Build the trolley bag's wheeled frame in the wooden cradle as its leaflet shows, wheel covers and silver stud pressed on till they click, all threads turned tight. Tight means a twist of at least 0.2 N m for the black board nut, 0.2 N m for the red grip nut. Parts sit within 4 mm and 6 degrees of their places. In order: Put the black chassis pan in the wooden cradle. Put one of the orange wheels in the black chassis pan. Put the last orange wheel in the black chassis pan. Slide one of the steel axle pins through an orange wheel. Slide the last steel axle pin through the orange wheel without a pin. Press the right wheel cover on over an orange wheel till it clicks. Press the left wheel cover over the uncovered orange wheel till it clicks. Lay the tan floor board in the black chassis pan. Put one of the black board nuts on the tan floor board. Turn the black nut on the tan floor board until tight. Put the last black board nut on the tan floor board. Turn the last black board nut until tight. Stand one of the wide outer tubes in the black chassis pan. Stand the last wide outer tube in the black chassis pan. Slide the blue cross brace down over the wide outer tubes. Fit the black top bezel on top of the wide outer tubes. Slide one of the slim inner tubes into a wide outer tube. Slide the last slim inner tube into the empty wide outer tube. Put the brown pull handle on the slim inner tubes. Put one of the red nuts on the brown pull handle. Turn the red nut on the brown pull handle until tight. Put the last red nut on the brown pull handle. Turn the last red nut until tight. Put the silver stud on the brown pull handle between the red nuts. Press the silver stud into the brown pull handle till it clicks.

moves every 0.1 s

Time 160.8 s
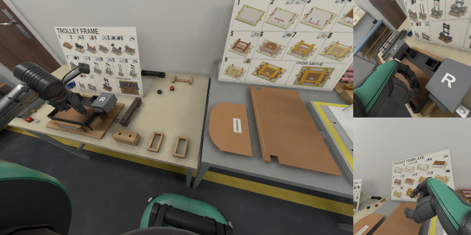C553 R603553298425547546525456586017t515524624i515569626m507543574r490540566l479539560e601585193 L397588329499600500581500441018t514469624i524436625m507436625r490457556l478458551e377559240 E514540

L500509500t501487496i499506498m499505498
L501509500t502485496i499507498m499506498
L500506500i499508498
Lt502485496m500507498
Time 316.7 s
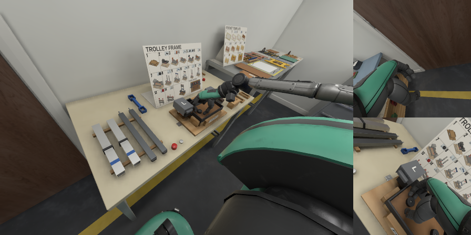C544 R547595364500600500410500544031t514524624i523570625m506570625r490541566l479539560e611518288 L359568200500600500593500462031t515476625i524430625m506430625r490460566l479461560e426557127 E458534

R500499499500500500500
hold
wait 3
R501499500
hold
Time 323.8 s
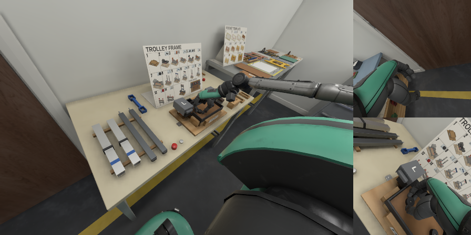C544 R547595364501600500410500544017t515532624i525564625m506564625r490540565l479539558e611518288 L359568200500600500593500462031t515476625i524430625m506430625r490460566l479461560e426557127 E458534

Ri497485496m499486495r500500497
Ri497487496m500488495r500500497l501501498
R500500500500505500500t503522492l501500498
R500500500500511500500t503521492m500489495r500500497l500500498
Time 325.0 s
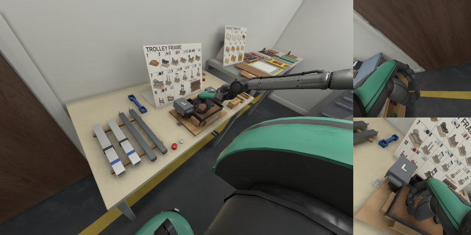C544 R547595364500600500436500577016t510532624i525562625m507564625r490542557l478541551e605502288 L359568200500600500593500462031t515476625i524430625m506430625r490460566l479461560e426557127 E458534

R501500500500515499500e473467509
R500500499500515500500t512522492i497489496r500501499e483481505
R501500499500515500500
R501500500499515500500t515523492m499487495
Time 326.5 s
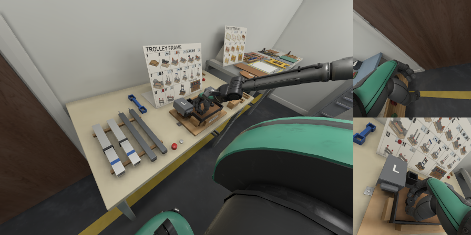C544 R547595364501600500462500592021t515530624i526565625m505566626r490543556l478542551e601496289 L359568200500600500593500462031t515476625i524430625m506430625r490460566l479461560e426557127 E458534

Rt500493500i499505500m500505500r500499502l500499502
Ri499506500m501504500r500499504l500499503
Rt500496500i499504500m501502499r500497505l501498506
Ri499501500r500499506l500499504
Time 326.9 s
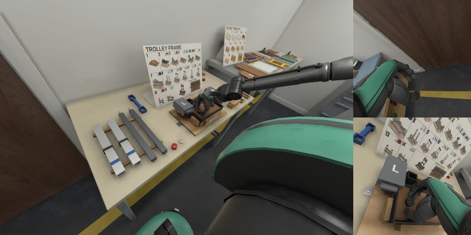C544 R547595364501600501462500593031t515524624i524571625m506570625r490540561l478540555e601496289 L359568200500600500593500462031t515476625i524430625m506430625r490460566l479461560e426557127 E458534

R500500499500498500500l500500503
R500500499499492500500r500501503l500500502
R500500499499487500500r500500502
R501499501500485500500r500500502e491491503
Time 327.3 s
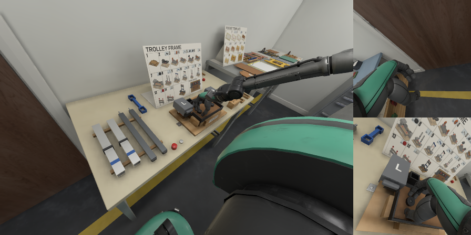C544 R547595364501600500451501587031t515524624i524570625m506570625r490541565l478540558e597492290 L359568200500600500593500462031t515476625i524430625m506430625r490460566l479461560e426557127 E458534

R501499502501485500500l501500501
R501499501501484501500
R500500499500483500500
R500500499500478500500l500499501
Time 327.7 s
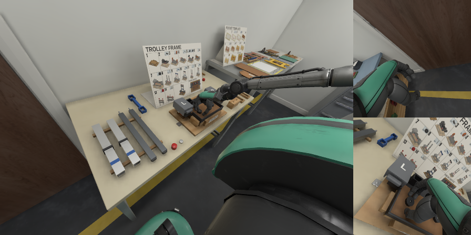C544 R547595364501600500433500574031t515524624i524570625m506570625r490541566l479540559e605502288 L359568200500600500593500462031t515476625i524430625m506430625r490460566l479461560e425557127 E458534

R500500500500470499500
R499500500500465500500
R499500500500475500500
R500500500500489500500
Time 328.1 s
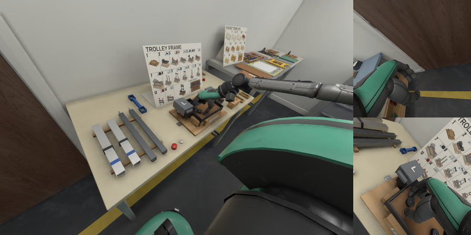C544 R547595364500600500410500545031t515524624i524570625m506570625r490541566l479539560e611517288 L359568200500600500593500462031t515476625i524430625m506430625r490460566l479461560e426557127 E458534

hold
R500499500
hold
Rt500505500i500495500m501496500
Rt500510500i500490500m501490500
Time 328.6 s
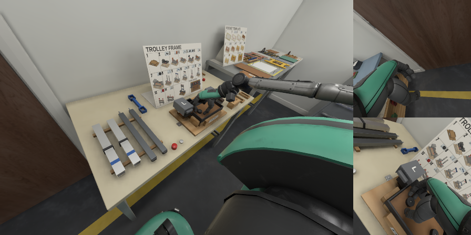C544 R547595364501600500410500544029t515525624i524569625m506569625r490541566l479539560e611517288 L359568200500600500593500462031t515476625i524430625m506430625r490460566l479461560e426557127 E458534

Rt501508498i499496499m500497499l500500499
Rt502520493i498491496m499492496r500500497l500501498
Rt504531486i498485494m499486493l501500497
Rt504534484i498482494m499484493r500500497l501501497
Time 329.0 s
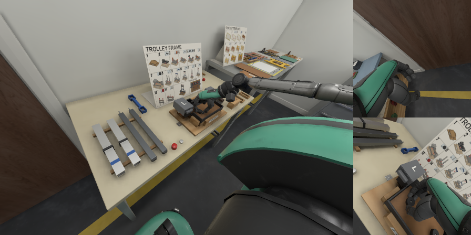C544 R547595364501600500410501544017t515533623i524565625m506564624r490541564l479539558e611517288 L359568200500600500593500462031t515476625i524430625m506430625r490460566l479461560e426557127 E458534

Ri497481493m499483493r500500497
Rt505534484i496481493m500483493l500500498
R500499500500502500500i497481493r500500497l500500498
R500499500500508500500l500500498
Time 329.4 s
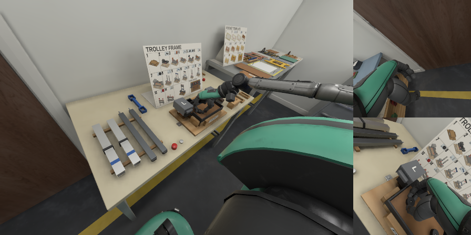C544 R547595364501600500411500545016t514533623i524564625m506564624r491541560l479540555e611517288 L359568200500600500593500462031t515476625i524430625m506430625r490460566l479461560e426557127 E458534

R500499500500513500500t505533484r499500497l500501498
R500499500500515500500t505531485i496483494m499484493l500501498
R500499500500515500500t505530487i496484495m498485493r500501498l500501498
R501499500500515500500t507529488i497485495
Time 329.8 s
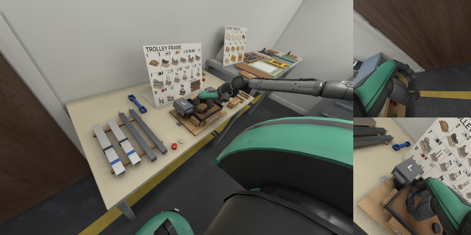C544 R547595364500600500421500561016t512533623i524563625m507564625r490541557l478541552e610512287 L359568200500600500593500462031t515476625i524430625m506430625r490460566l479461560e426557127 E458534

R501500500500515500500t508528488m499486494r500501499l500501499
R501500500500515500500t509526489i497486495r499501499
R501499500500515499500t509525490m500487494e482469504
R501499500500515499500t510524491i497487496m499487495r500502499
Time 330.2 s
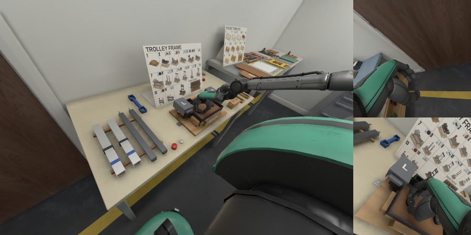C544 R547595364500600500435500576015t510533623i525563625m507564625r490542556l478542551e606503287 L359568200500600500593500462031t515476625i524430625m506430625r490460566l479461560e426557127 E458534

R501500500500516500500i497488496
R501500500500516500500t512524491e475471507
R501500499500515500500t513523491
R501500500500515500500t515523491
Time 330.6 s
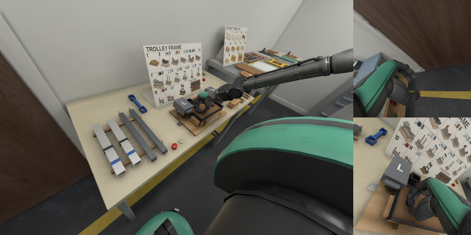C544 R547595364501600501451500587015t508533623i524562625m507565625r490543556l478542551e597492290 L359568200500600500593500462031t515476625i524430625m506430625r490460566l479461560e426557127 E458534

R502499500500514500500t516523491
hold
Rt517523491m499486494
hold
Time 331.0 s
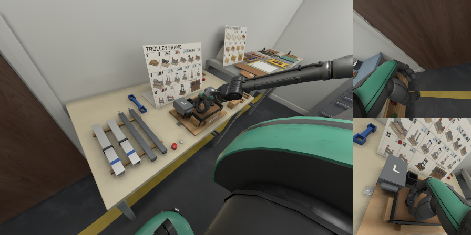C544 R547595364501600501461500592015t509533623i525563625m506564625r490543556l478542551e600495289 L359568199500600500593500462031t515476625i524430625m506430625r490460566l479461560e426557127 E458534

hold
Rt516523491i496486495m500489495
Rt513519493i497489496m500492496
Rt505507498i499496499m500497499
Rt500499500i501500500m500501500
Ri500501500m500501500
Rt501498500i499502500m500501500
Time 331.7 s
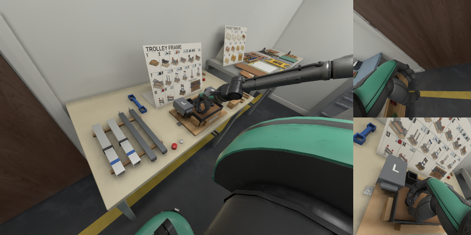C544 R547595364501600501461500592018t509532623i526565625m506565625r490543556l478542551e600495289 L359568200500600500593500462031t515476625i524430625m506430625r490460566l479461560e426557127 E458534

Rt501498500i499502500m500501500
Rt501494500i500504500m500504500r500499501l500500501
Rt503493501i499505500m500506500r500498504l501498503
Rt504495501i499503500r500499503l501497504
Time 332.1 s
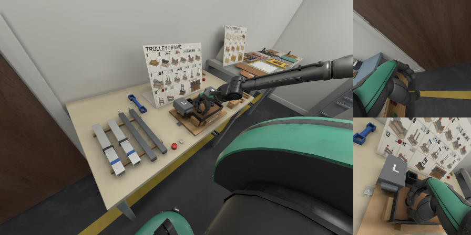C544 R547595364501600500462500592028t511526623i525570625m506569625r490542557l478541552e600495289 L359568200500600500593500462031t515476625i524430625m506430625r490460566l479461560e426557127 E458534

Ri499500500m500501500r500498506l500499504
Rt502499501r500499504l500499503
R500500500500495500500r500500504
R500500500499489500500t501500500r500500502l501500502
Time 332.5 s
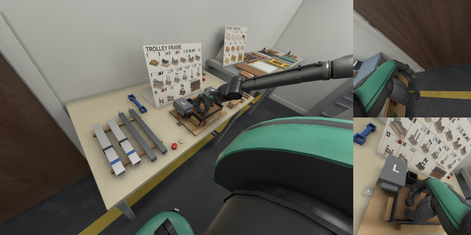C544 R547595364501600500460500592031t514524624i524570625m506570625r490541563l478539557e599495289 L359568200500600500593500462031t515476625i524430625m506430625r490460566l479461560e426557127 E458534

R501500501500486500500r500500502e487487505
R501499501501485500500r500500502l500500502e506506499
R501499501501485500500r500500502
R500499500500485500500
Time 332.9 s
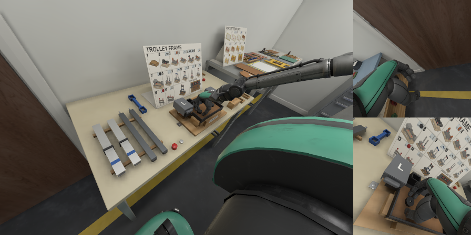C544 R547595364501600501442500582031t515524624i524570625m506570625r490541566l478539559e600496289 L359569200500600500593500462031t515476625i524430625m506430625r490460566l479461560e426557127 E458534

R500500500500483500500
R500501500499476500500
R500500500500468500500
R499499500500467500500
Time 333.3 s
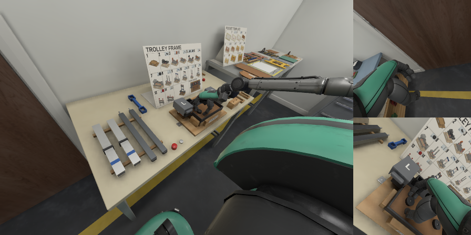C544 R547595364501600500420501560031t515524624i524570625m506570625r490541566l478539559e610512287 L359569200500600500593500462031t515476625i524430625m506430625r490460566l479461560e426557127 E458534

R499499500500479500500
R500500500500492500500
hold
hold
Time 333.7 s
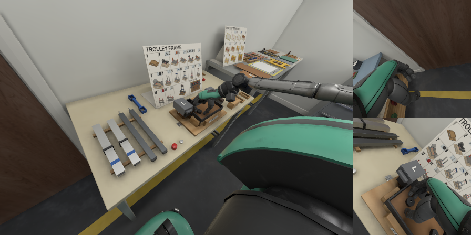C544 R547595364500600500410500544031t515524624i524570625m506570625r490541566l478539559e611518288 L359568200500600500593500462031t515476625i524430625m506430625r490460566l479461560e426557127 E458534

Ri500499500
Rt500506500i500495500m500494500
Rt500510500i500495500m500490500
Rt500504500i500495500m500496500
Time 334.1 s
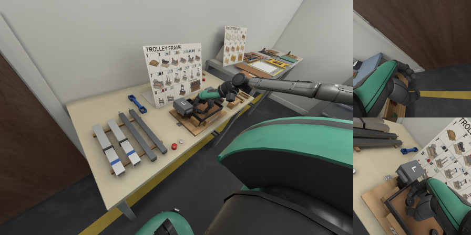C544 R547595364500600500410500544020t515530624i524566626m506565626r490541566l478539559e611518288 L359568200500600500593500462031t515476625i524430625m506430625r490460566l479461560e426557127 E458534

Rt500503500i500499500m500501500
Rt501509498i499494499m500495498r500500499
Rt503522492i498488496m500487495r500500497l501501498
hold
Rt503523491i498487496m499487495r500500497l501501497
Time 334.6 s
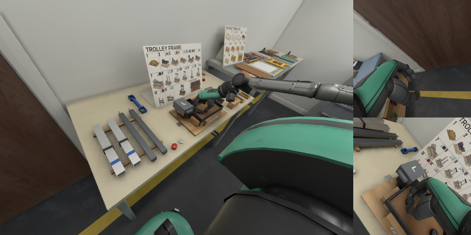C544 R547595364500600500410500544017t515533624i524564625m506564625r490541563l479540557e611518288 L359568200500600500593500462031t515476625i524430625m506430625r490460566l479461560e426557127 E458534

Rr500500497
Rt502522491m500488495l500500498
R500499500500504500500t502521492i498488496m500489495r500500497l500500498
R500500500500510500500t502520492i498489496l500500498
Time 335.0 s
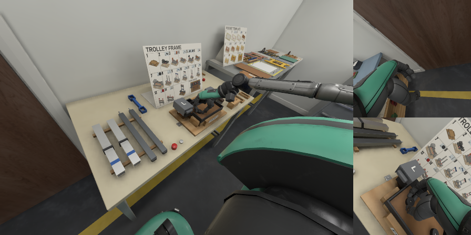C544 R547595364500600500412500547016t514532624i524564625m506563625r490541560l479540554e611517288 L359568200500600500593500462031t515476625i524430625m506430625r490460566l479461560e426557127 E458534

R500500499500514500500t502520493m500490496r500500497l500501498
R500499500500515499500i498490497l500501498
R500500500500515499500t505522492i498489497m500489496r499501498l500501498
R501500500500515500500t507525490i498488496m500487494
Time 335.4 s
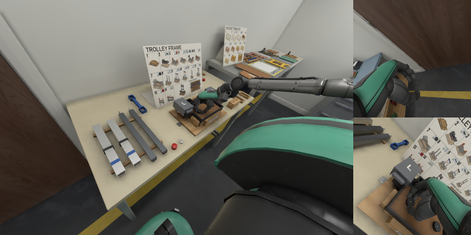C544 R547595364501600500423501564016t511533623i524563625m506564625r490541557l478541552e610511287 L359568200500600500593500462031t515476625i524430625m506430625r490460566l479461560e426557127 E458534

R501500500501515500500t508528488i497486495m499485493r500501499
R501500500500515500500t509527489r500501499
R501499500500515500500t509526489m499486494
R501499501500516500500t511526489r500501499e475465507
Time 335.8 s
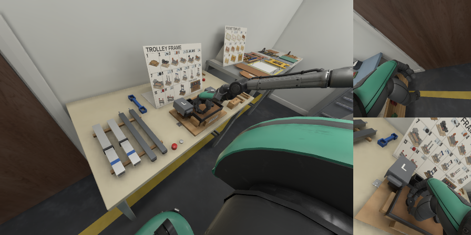C544 R547595364501600500438500578015t509533623i524563625m506564625r490542556l478541551e605502288 L359568200500600500593500462031t515476625i524430625m506430625r490460566l479461560e426557127 E458534

R501499500500516500500e471464508
R500500499500515500500e479476506
R500500499500515500500t513524490i497487495
R501499500500515500500i498488496
